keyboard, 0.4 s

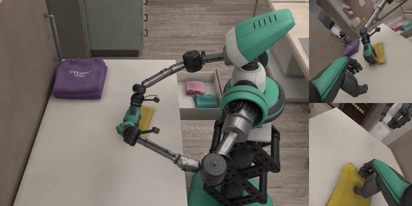R -92 1318 1251, -2 100 -1, -30 -1 -95, 36, tips 15 20 125, 21 71 126, 4 71 125, -12 71 121, -28 73 109. L -102 1163 1058, -6 98 20, 27 21 -94, 46, tips 15 -16 124, 21 -77 125, 4 -77 125, -13 -78 122, -27 -80 109. Base. Camera 2139, 1 67 74, 100 -1 0

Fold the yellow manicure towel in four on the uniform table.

R> d1 w3 x15 thumb 0 5 0 index 0 -6 0 middle 0 -5 0 ring 0 -5 0 little 0 -6 0 L> x1
